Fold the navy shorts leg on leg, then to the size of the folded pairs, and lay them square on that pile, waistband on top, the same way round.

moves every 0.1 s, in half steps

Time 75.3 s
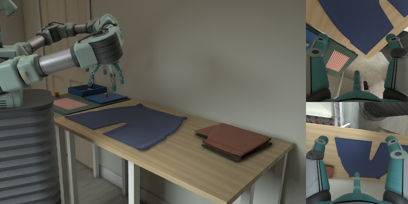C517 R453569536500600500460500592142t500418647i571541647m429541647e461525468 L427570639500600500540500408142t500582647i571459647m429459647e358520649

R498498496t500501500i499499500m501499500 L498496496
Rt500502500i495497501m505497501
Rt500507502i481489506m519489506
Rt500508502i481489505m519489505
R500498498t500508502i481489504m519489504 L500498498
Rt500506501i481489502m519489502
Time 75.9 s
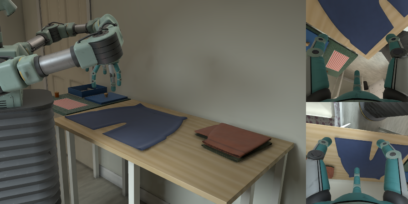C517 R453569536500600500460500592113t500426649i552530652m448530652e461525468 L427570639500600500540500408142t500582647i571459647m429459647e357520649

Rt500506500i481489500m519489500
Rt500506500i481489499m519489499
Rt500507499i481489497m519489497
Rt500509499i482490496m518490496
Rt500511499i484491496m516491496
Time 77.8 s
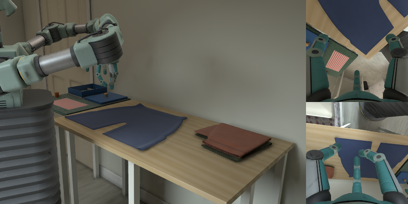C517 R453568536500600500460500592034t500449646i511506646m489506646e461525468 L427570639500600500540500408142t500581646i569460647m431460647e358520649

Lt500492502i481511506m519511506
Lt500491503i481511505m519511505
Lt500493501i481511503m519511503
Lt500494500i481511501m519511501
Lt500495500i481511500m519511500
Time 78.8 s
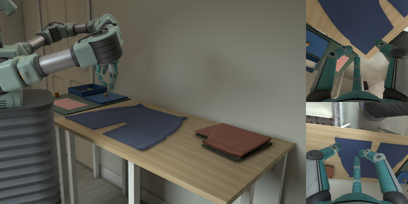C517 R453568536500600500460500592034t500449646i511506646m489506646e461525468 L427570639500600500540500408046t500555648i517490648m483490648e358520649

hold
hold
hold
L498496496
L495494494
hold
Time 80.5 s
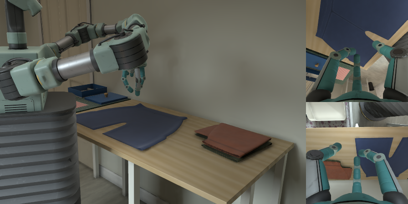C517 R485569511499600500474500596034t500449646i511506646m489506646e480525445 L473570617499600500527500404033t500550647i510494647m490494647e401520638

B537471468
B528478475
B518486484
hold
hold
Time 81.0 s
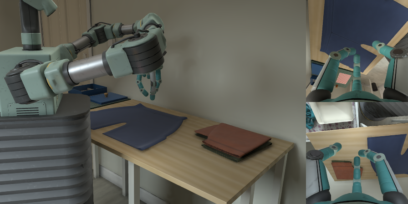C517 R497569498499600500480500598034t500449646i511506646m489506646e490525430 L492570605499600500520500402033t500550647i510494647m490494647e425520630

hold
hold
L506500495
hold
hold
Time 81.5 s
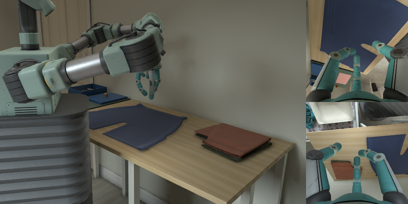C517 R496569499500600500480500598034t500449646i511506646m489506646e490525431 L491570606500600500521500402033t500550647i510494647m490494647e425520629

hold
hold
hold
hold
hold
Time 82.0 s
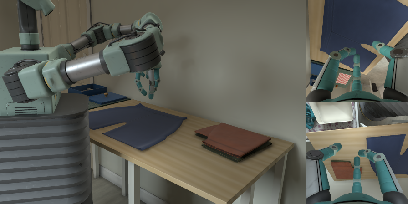C517 R496568499500600500480500598034t500449646i511506646m489506646e490525431 L491570606500600500521500402033t500550647i510494647m490494647e425520629

R497510508500496500500 L514508503502496498500
R494522519500492500500 L531520509504492496500
R491534531500488500500 L546530515506488495500
R492540535502486500500 L554536519507486493500
R492544539502482500500 L558540520507482493500
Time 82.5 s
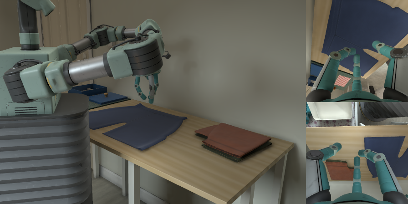C517 R495575505500600500472500596034t500449646i511506646m489506646e492528435 L500576609503600503528502404033t500550647i510494647m490494647e429523628

R490548541502480500500 L562544520507482491500
R490552543502480500500 L565548522509480491500
R488556543502480502500 L565552522509480491500
R490560543502478502500 L567556521511478491500
R490562543502476502500 L567558521511478489500
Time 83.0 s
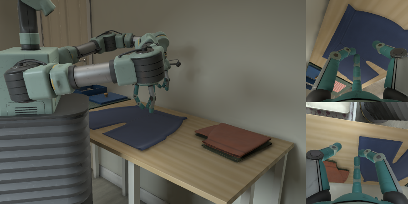C517 R493588515499600501457499590034t500449646i511506646m489506646e494536444 L515588614508599510543506410033t500550647i510494647m490494647e439529623

R490564541502476500500 L564560520511476489500
R490564539502476500500 L560560520511476489500
R490566535502474500500 L556562518511474489500
R489566531502474500500 L552562519513474489500
R491566525502474500500 L546564515513474489500
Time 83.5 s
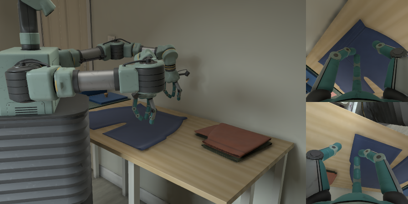C517 R491603524498600502440498580034t500449646i511506646m489506646e495545452 L528602620512597521560509421033t500550647i510494647m490494647e450539615

R490566521502474500500 L540562514511476489500
R492564517502476500500 L533562511511476489500
R493562513502476500500 L527558511511478489500
R493558509502484500500 L523556508507484491500
R492554505502490500500 L517554508506490495500
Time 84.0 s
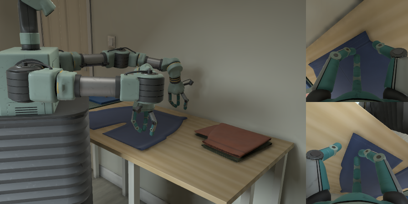C517 R490617528497600502428497569034t500449646i511506646m489506646e495554456 L536616623515594529573509432033t500550647i510494647m490494647e456549608

R492552501 L515550505502496498500
R494548501 L510546503
R496544498 L508542503
R496538500500500500500 L504538502
R496534498 L502534502
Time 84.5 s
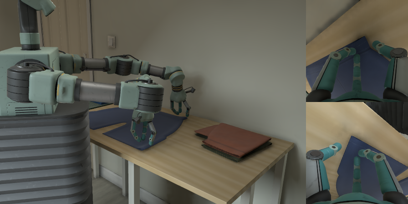C517 R489628528497600502427496568034t500449646i511506646m489506646e495562457 L539627624515594530574510433033t500550647i510494647m490494647e460557601

R496528498 L498528500
R498518498 L498516498
hold
hold
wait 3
L494494497
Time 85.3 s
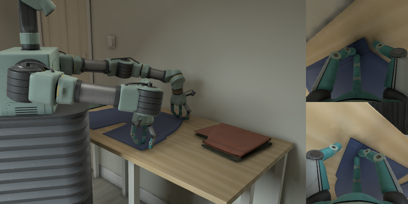C517 R489631529497600502427496568034t500449646i511506646m489506646e494565457 L540631625515594530574509433033t500550647i510494647m490494647e461561599

hold
L492494497
hold
L494494497
hold
hold
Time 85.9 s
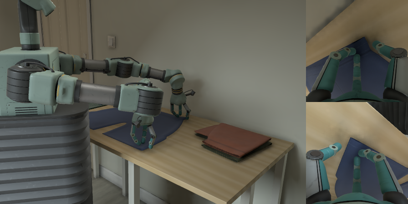C517 R489631529497600502427496568034t500449646i511506646m489506646e494565457 L539630625515594530574509433033t500550647i510494647m490494647e461560600

R498500498 L496498496
R498502498 L496500498
R498504498 L496502498
R498504498 L496502498
R498504498 L496502496
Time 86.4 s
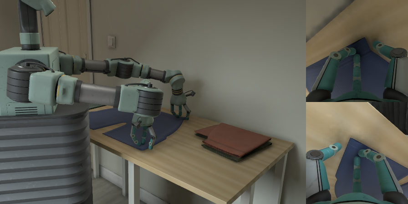C517 R489632529497600502427496568034t500449646i511506646m489506646e494565457 L539631625515594530574510433033t500550647i510494647m490494647e461561599

R498504498 L496502498
R498504498 L496502498
R498504498 L496502498
R498504498 L496502498
R498504498
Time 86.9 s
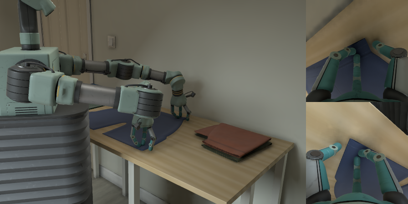C517 R489634529497600502427496568034t500449646i511506646m489506646e494566457 L540633625515594530574509433033t500550647i510494647m490494647e462562598

R498506498 L494502499
L494502499
R500502498
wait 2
L494502499
Rt500501501
hold
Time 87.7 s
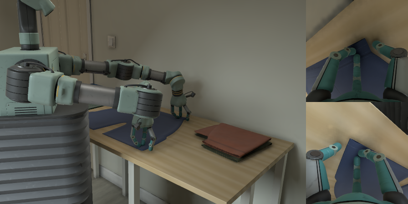C517 R489634529498600502427497568034t500450647i510506646m490506646e494566458 L540633625516594530574509433033t500550647i510494647m490494647e462563597

hold
R498504498t500521500
Rt500520500 Lt500501500
hold
hold
hold
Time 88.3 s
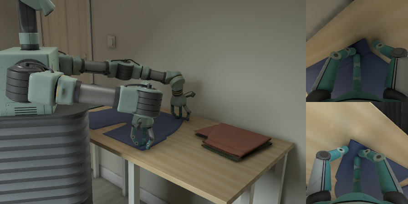C517 R489634529498600502427497568022t500467647i510506646m490506646e494566458 L540633625516594530574509433033t500550647i510494647m490494647e462563597

hold
hold
hold
hold
Rt500512502
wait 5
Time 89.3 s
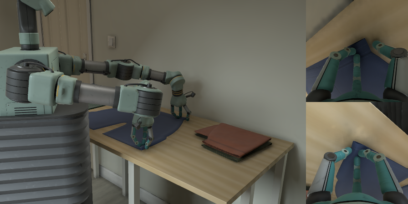C517 R490633528499600502427498568016t500476650i510506646m489506646e494566458 L540633625516594530574509433033t500550647i510494647m490494647e462563597

hold
hold
Lt500500501
hold
hold
Lt500480500
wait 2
Lt500491499
Lt500491499
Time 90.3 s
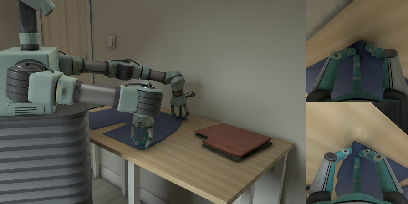C517 R490633528499600502427498568016t500476650i510506646m489506646e494566458 L540633625515594530574509433020t500531647i510494647m491494647e462563597

Lt500490499
Lt500492499
Lt500495499
hold
hold
R494508501500500500500
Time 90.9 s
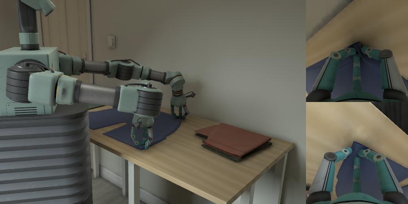C517 R490633528499600502427498568016t500476650i510506646m489506646e494566458 L540633625515594530574509433013t500522646i510494647m491494646e462563597

R494508501498500498500
R492508501496500496500
R492506501496500496500
R492506501496500496500
R494506501496500496500
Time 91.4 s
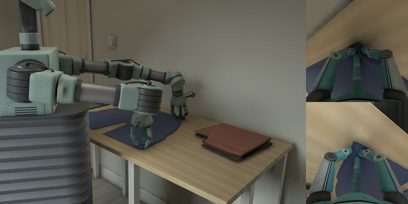C517 R489633529503600498427503569016t500477650i510506646m489506646e494564460 L540633625515594530574509433013t500522646i510494647m491494646e462563597

hold
R496504498498500498500
R496504498
hold
Rt500505500
Rt500507500
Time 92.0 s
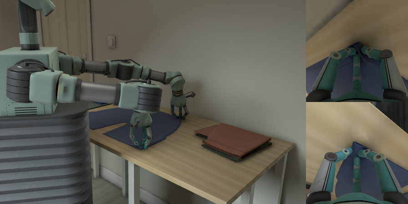C517 R489634529504600496427506568015t500477650i510506646m489506646e494564462 L540633625515594530574509433013t500522646i510494647m491494646e462563597

hold
hold
hold
hold
Lt500490502
Lt500479493
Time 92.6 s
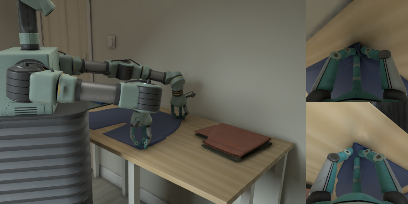C517 R489633529505600496427506568013t500480651i510506646m489506646e494563462 L540633625515594530574509433010t500517647i510494647m491494646e462563597

Lt500476489
Lt500474484
Lt500477485
Lm498504500
Li500505499
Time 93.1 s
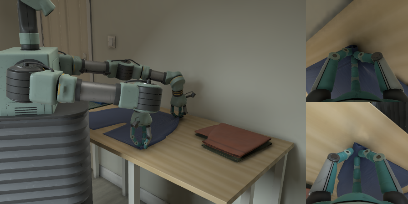C517 R489633529505600496427506568013t500481651i510506646m489506646e494563462 L540633625515594530574509433006t500498639i511488648m492486647e462563597

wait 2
R496504498
R496502498
hold
R496500498
Rt500505500
Rt500507500
Rt500507500
Rt500507499
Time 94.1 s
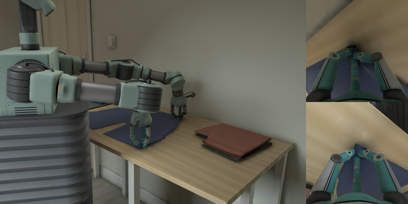C517 R489633529504600497427505568009t500486651i510506646m489506646e494563462 L540633625515594530574509433007t500498639i511488648m492486647e462563597

Rt500507499
Rt500507499
Rt500507499
Rt500507499
Rt500509492
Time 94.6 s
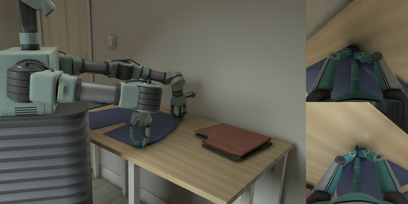C517 R489633529504600497427505568005t500492651i510506646m490507646e494563462 L540633625515594530574509433007t500498639i511488648m492486647e462563597

Rt500512490
hold
Rt500510494 L494500499
hold
L494500499
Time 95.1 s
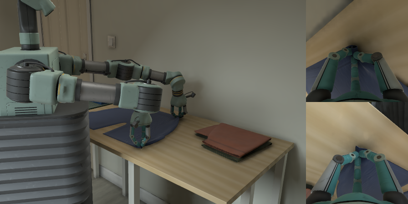C517 R489633529504600497427505568004t500497646i510508646m490508646e494563462 L540633625515594530574509433007t500498639i511488648m492486647e462563596

hold
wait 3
Rt500491498
hold
Rt500481504
Rt500475506
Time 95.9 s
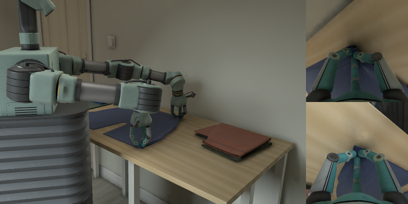C517 R489633529504600497427505568009t500487645i510506646m489506646e494564462 L540633626515594530574509433007t500498639i511488648m492486647e462563596

Rt500474505
Rt500477502
Rt500478500
Rt500478498
Rt500479497
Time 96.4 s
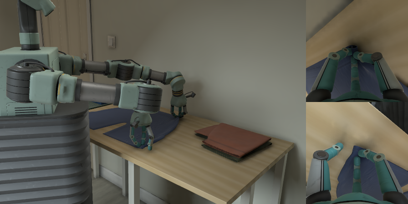C517 R489633529504600497427505568034t500449650i510506646m489506646e494564462 L540633626515594530574509433007t500498639i511488648m492486647e462563596

Rt500483496
hold
hold
R498490498t500499500
R498482500
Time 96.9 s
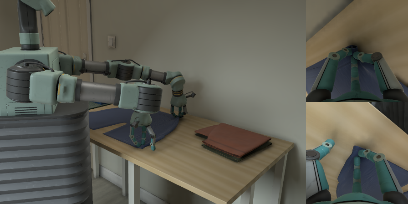C517 R489633529504600497427505568045t500432646i510506646m489506646e494564462 L540633626515594530574509433007t500498639i511488648m492486647e462563596

R498480502
R496484504
R495490509502498504500
R491494513505498506500
R488498519505500508500
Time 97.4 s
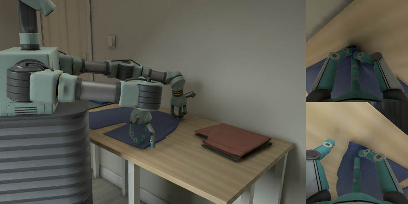C517 R488630530502600498427503568045t500433647i510506646m489506646e494562462 L540633626515594530574509433007t500498639i511488648m492486647e462563596

R484498522505500506500
R488498517504500504500
hold
R496498500
hold
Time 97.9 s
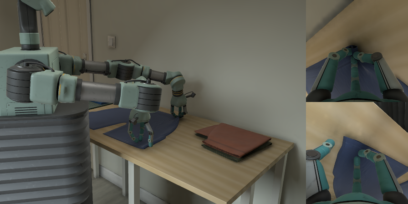C517 R486631534499600500427499568045t500433647i510506646m489506646e493564464 L540633626515594530574509433007t500498639i511488648m492486647e462563596

hold
R500498498
R500500498
R500502498
R498506498
R498506498
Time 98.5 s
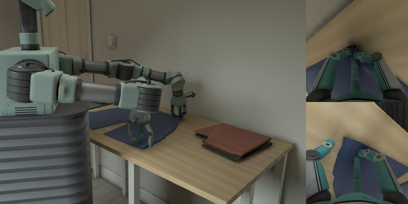C517 R486631534499600500427499568045t500433647i510506646m489506646e493564464 L540633626515594530574509433007t500498639i511488648m492486647e462563596

R498506498
R498504498
R498504498
R500504498
R500506500
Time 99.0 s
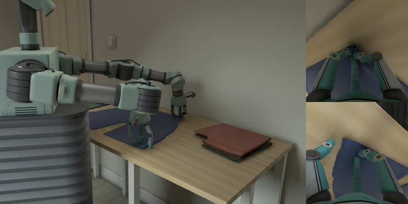C517 R486633534499600500427499568045t500433647i510506646m489506646e493565464 L540633626515594530574509433007t500498639i511488648m492486647e462563596

R500506500
R498506498
R498504498
R498504498
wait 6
Rt500526500
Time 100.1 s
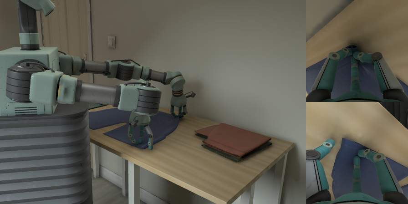C517 R486634534499600501427499568044t500433647i510505646m490505646e493566464 L540633626515594530574509433007t500498639i511488648m492486647e462563596

Rt500527502
Rt500524502
Rt500527496
Rt500530492
Rt500527491
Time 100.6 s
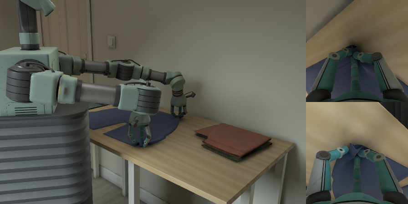C517 R486634534500600500427500568017t500474645i510505646m490506646e493566464 L540633626515594530574509433007t500498639i511488648m492486647e462563596

hold
hold
hold
hold
Rt500510502
Rt500515497
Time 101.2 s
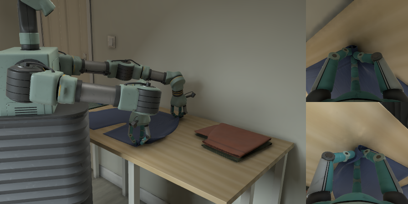C517 R486634534500600501427499568008t500487641i510506646m490506646e493566464 L540633626515594530574509433007t500498639i511488648m492486647e462563596

Rt500517494
Rt500520489
Rt500520488
Rt500519488
Rt500517489
